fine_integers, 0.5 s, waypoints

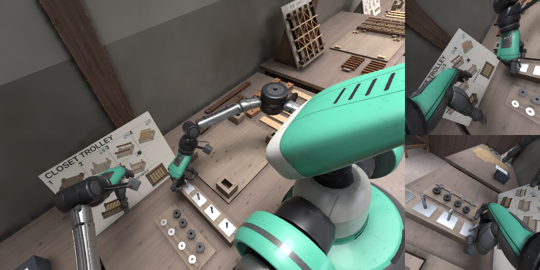R 457 177 87, -21 0 -98, 1 100 0, 27, tips 16 18 106, 16 75 108, 6 44 75, -10 40 66, -22 39 59. L 509 351 219, 0 1 -100, -82 57 0, 96, tips 15 12 123, 21 -106 124, 4 -106 125, -13 -107 122, -28 -104 102. Base. Camera 106 337 758, 54 -41 -73, -69 -72 -10
45715,17711,8737,-89,-29341,47,2682,1631,1782,10626,1642,7549,10802,640,4380,7460,-1000,4003,6588,-2171,3888,5932,50866,35113,21921,-14519,27784,88,9600,1501,1202,12307,2109,-10568,12423,399,-10622,12529,-1254,-10688,12155,-2815,-10439,10221,0,0,0

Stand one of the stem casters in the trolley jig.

45817,17832,8608,-91,-29347,3,2670,1593,1774,10690,1643,7564,10808,667,4312,7463,-1008,3950,6607,-2151,3895,5931,50866,35107,21917,-14520,27785,88,9600,1501,1201,12308,2109,-10567,12423,399,-10621,12530,-1254,-10690,12154,-2815,-10438,10221,6,19,-5
